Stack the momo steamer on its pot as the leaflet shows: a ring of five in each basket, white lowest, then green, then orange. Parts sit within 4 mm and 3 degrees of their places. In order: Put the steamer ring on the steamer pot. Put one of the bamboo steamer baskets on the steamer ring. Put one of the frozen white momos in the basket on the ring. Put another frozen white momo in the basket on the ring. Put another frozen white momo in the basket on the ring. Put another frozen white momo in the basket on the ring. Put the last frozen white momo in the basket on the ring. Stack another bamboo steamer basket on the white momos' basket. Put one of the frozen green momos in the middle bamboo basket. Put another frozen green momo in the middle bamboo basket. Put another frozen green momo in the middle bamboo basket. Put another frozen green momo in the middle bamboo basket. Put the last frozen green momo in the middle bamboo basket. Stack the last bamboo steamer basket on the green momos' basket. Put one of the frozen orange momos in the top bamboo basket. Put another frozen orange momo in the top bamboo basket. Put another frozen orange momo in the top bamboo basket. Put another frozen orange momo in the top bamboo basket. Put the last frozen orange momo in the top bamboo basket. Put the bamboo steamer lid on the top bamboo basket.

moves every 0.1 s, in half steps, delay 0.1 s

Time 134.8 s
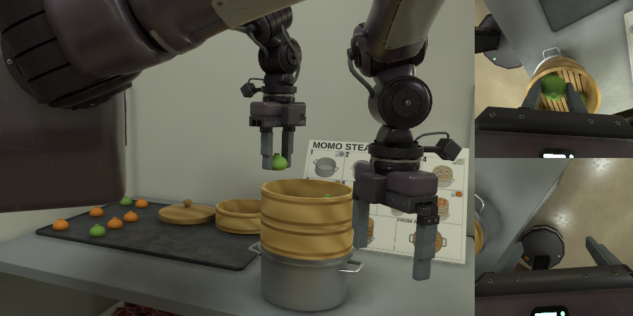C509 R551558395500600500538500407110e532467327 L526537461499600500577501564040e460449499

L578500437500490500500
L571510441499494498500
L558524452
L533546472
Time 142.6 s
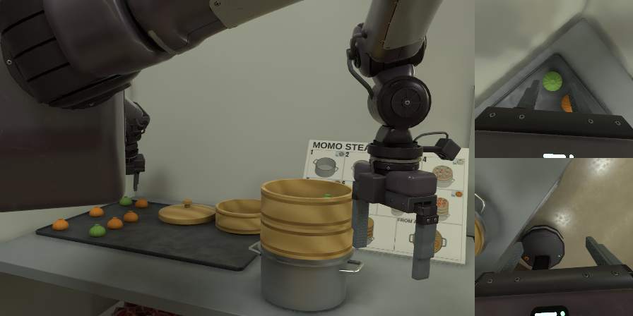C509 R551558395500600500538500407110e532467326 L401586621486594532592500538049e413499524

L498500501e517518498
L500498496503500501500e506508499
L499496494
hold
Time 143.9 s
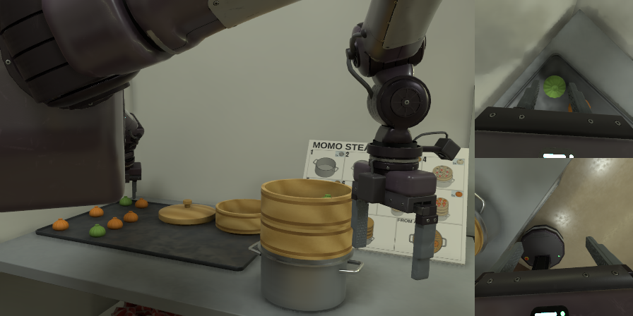C509 R551557395500600500538500407110e532467326 L401596621491593535597500525049e411502523

L502520495
hold
L497496495500500500500
hold
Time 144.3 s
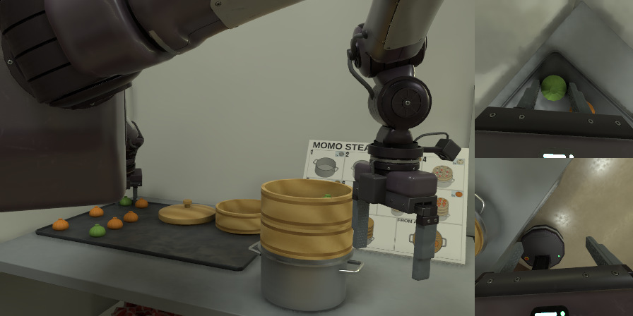C509 R551558395500600500538500407110e532467326 L401598621491593535597500525049e413506523

L499496494500500500460
L500496496500500500460
L500496496500500500460
hold
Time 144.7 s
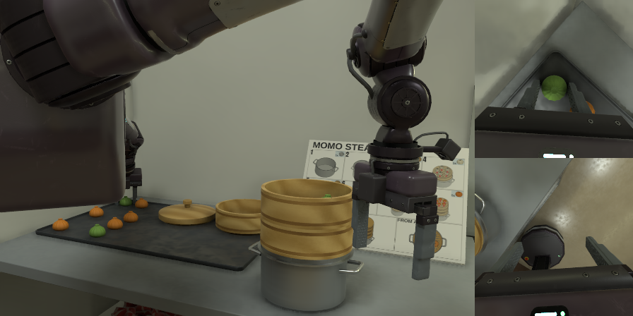C509 R551557395500600500538500407110e532467326 L401598621491593535597500525042e413506523

L499496494500500500490
L498496496500500500490
L498484496500500500490
L500464496
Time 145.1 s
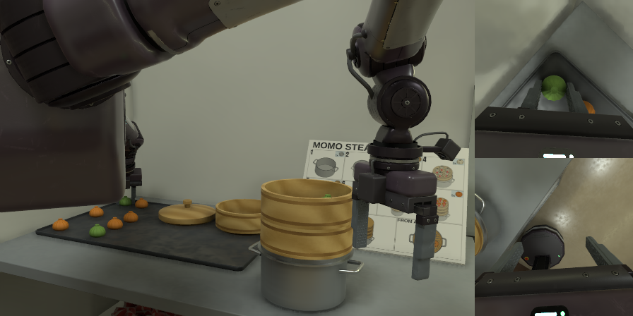C509 R551558395500600500538500407110e532467326 L401597621491593534597501525041e413505523

L503446489502500499500
L510438479
L525450458
L550470436497500499500
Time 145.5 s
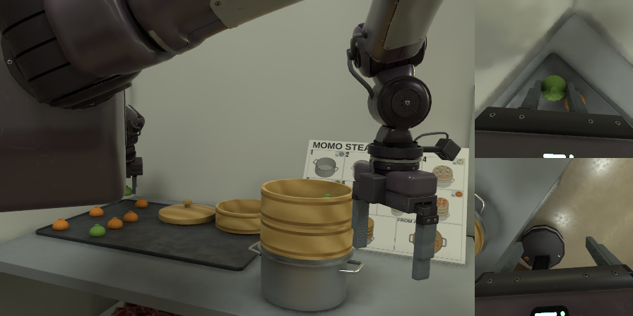C509 R551557395500600500538500407110e532467326 L406585615491593535597500525041e401493522

L564482424
L569490420500502500500
L570496417
L570498417
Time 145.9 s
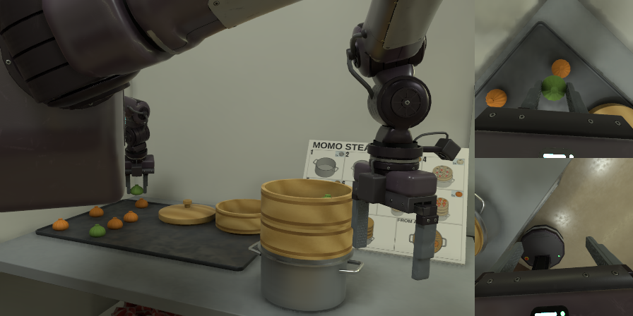C509 R551557395500600500538500407110e532467326 L419583600491593535597500524041e387491517

L570500417499502498500
L570500417
L570498417498502501500
L568498418498502501500
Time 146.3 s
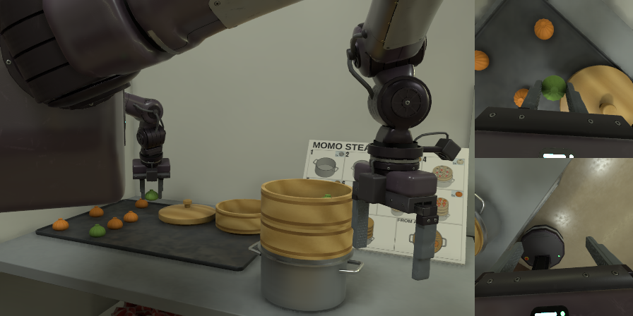C509 R551557395500600500538500407110e532467326 L435583582492593535597500523041e385490516

L570500417500502500500
L569498420500502500500
L568498418500504500500
L568498418
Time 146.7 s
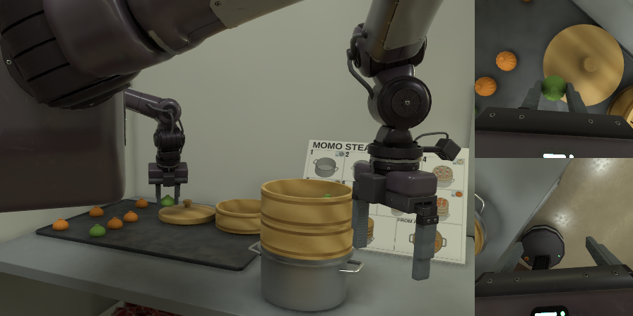C509 R551558395500600500538500407110e532467327 L450583564493593536598500520041e390490519

L570498417
L570498417498502501500
L568500418e572502522
L569498420500502500500e582498519
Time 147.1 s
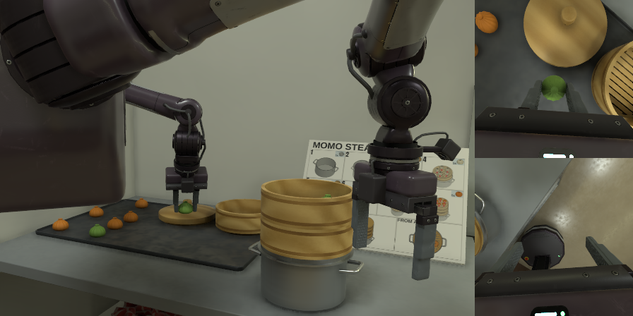C509 R551557395500600500538500407110e532467327 L466583546493593535598500519041e403491523

L569494420e587498516
L568488418500502500500e589498511
Re500498504 L566478419500504500500e592484504
Re500498504 L565468421e597464497
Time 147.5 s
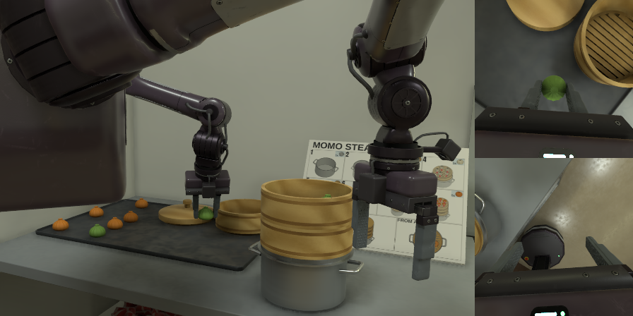C509 R551557395500600500538500407110e532466327 L481581528494593535599500517041e422489525

L562452428499502498500e593446488
L556440430e590432478
L551432438500502500500e581422470
L547426442e570418462
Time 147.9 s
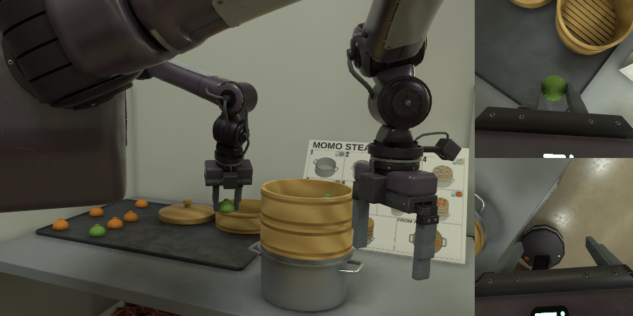C509 R551558395500600500538500407110e531466327 L496567511495593536599499515041e440475521

L546420445500502500500e559424458
L546418445e552426453
L545422443498502501500e550428445
L549426441498504501500e547422433
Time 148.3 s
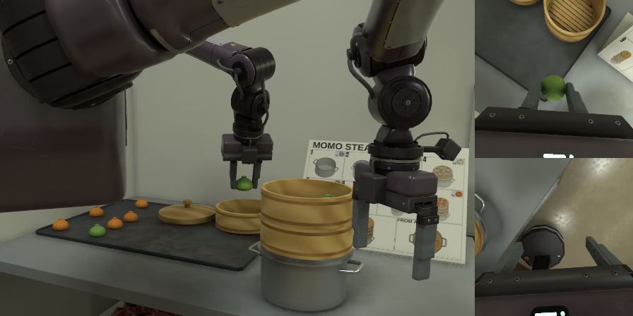C509 R551558395500600500538500407110e531466327 L505551501495593535599500514041e451457510

L551432438e547420420
L556438433500502500500e547428408
L560452429500502500500e551448406
L564468424500502500500e554466405
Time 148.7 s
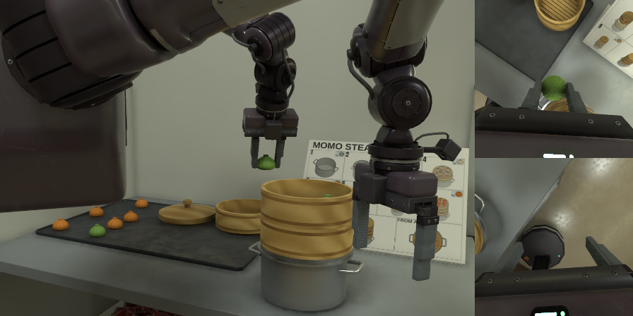C509 R551558395500600500538500407110e531466327 L520538484495593536599500512041e461442491

L563488425e558490416
L556508433e557512435
L539532453
L518556477
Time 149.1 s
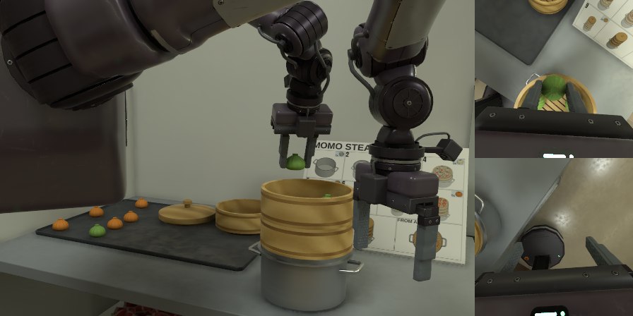C509 R551558394499600500538501407110e531466327 L530540472495593536599501512041e472442476

L502564495
L496556502
L496536502
L497516499
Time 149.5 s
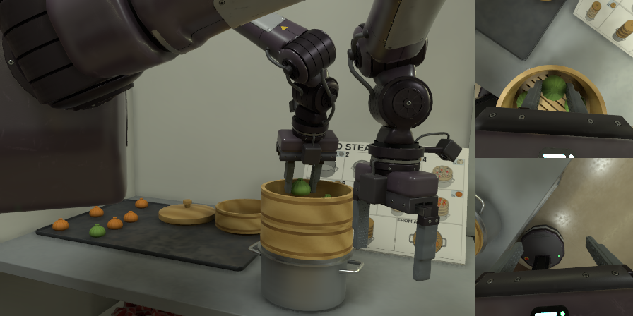C509 R551558395500600500538500407110e531466327 L531552471495593536599500512041e477449477

hold
hold
hold
L496508502
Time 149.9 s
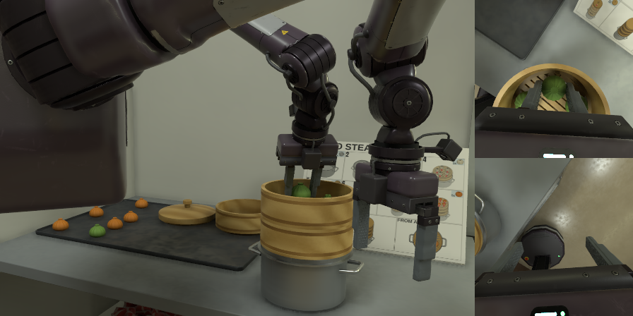C509 R551558394500600500538501407110e531466326 L531552471496593536599500512041e477449477

L496516502
L496518502
L498512501
L498508501
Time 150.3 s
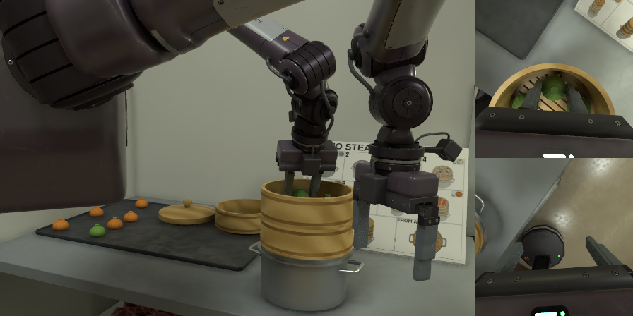C509 R551558395499600500538500407110e531466327 L531556471495593536599500512041e479451477

L498506501500502500510
L496502502500500500508
hold
hold
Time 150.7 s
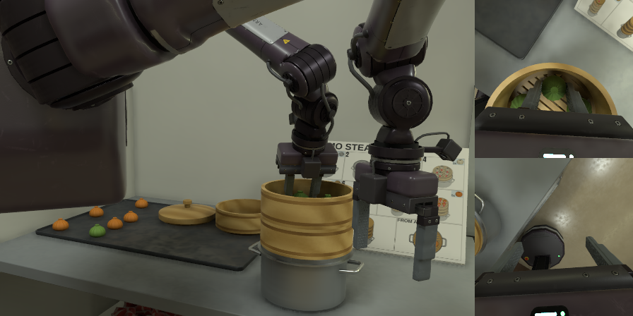C509 R551558395500600500538501407110e531466327 L531557471496593536599500512041e479452477

hold
hold
L497494499
L497476499
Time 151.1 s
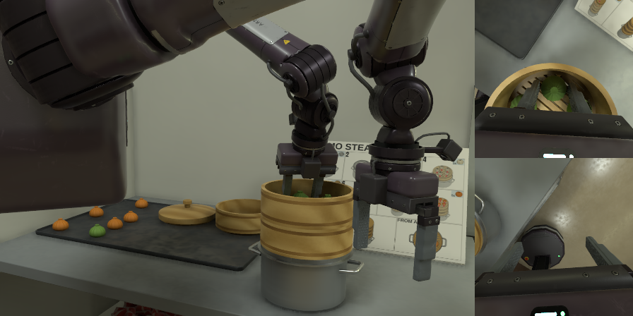C509 R551558395499600500538500407110e531466327 L531556471495593536599500512049e479452477

L496454500e487476493
L496434502e479464490
L490426503
L471442513500502500500
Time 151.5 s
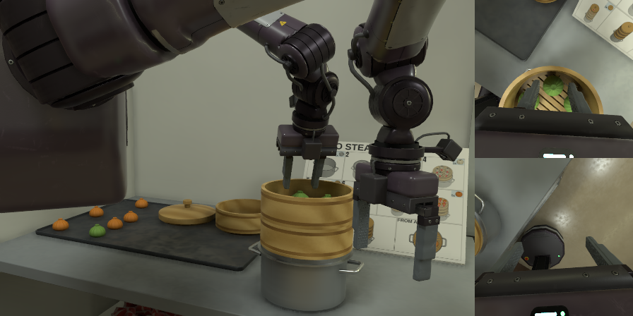C509 R551558394499600500538501407110e531466327 L530542471496593536599500511049e474444476

L448464527497502499503
L426486540496504500500
L412504548494504501500
L410520548493506499500e432500569
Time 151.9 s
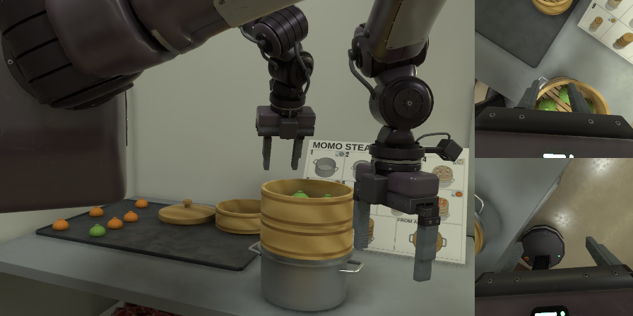C509 R551558395499600500538501407110e531466327 L516540479497594533600500509052e461440489

L414534547493508499500e434508563
L419548539493506499500e443520561
L424558537493506499500e451542566
L430568534494508501500e454564573
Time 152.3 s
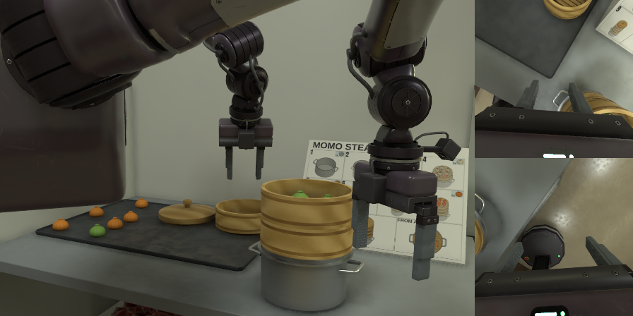C509 R551557395500600500538501407110e532466327 L497552489500596527600499503052e446444504

L433574532494508501500e455580570
L437576530491506500500e449586562
L437574530491506500500e435594558
L435574531494508501500e423602551
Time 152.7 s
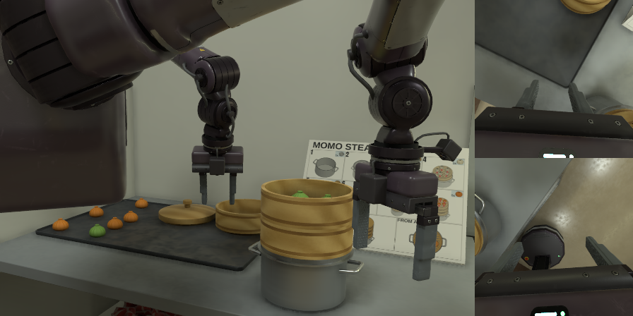C509 R551558395499600500538500407110e531466327 L485567496500598521600500498052e433463519

L433572532494508501500e411604537
L428562535493506499500e390598518
L421552538493506499500e370588501
L415540539493508499500e363576478
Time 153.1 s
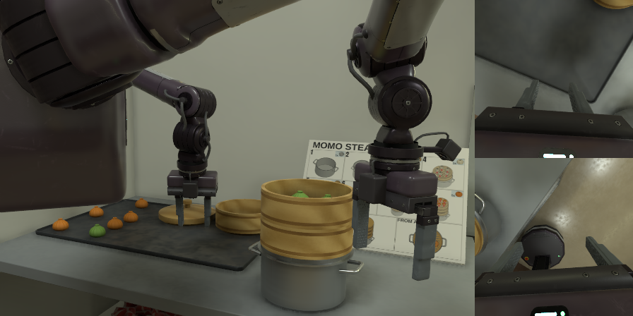C509 R551558395499600500538500407110e531466327 L469582504501599516600500492052e407485524

L412530543494508501500e366556463
L410518544494506501500e380534449
L408508545494506501500e392506443
L407500546494508501500e405490438
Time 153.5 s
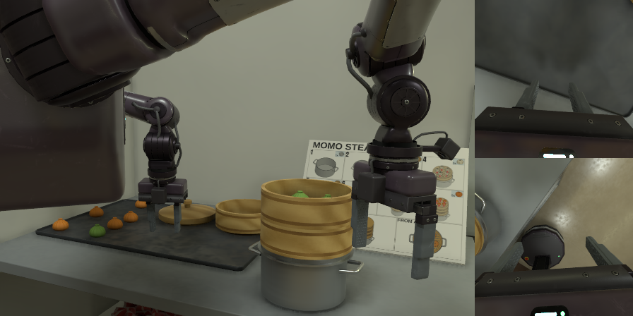C509 R551558395500600500538500407110e532466327 L449586514501599510599500487052e379494512

L408498545494508501500e422482441
L407498546494506501500e442478444
L407498546494506501500
L408498545494508501500
